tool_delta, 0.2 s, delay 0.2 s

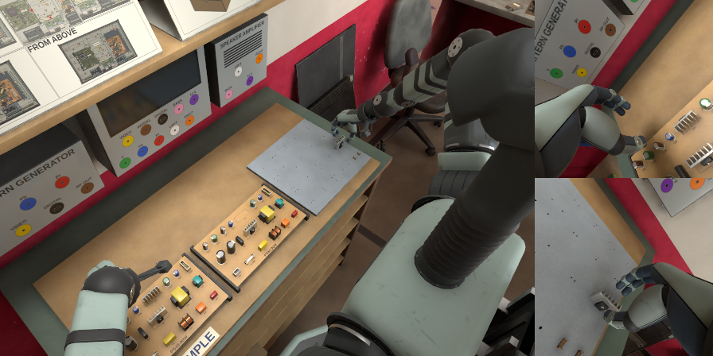R 264 834 852, 0 100 -1, -75 0 66, 33, tips 12 17 104, 20 63 105, 5 63 105, -8 34 55. L -287 749 305, 0 100 0, 75 0 -66, 44, tips 12 -11 104, 20 -67 105, 5 -67 106, -9 -34 55. Base. Camera 904, 2 78 63, 100 -3 0

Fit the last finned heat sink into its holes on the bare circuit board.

R502500500t500500500i500500500m500500500r500500500 L500500500500500500501t500500500i500500500m500500500r500500500 B500500500
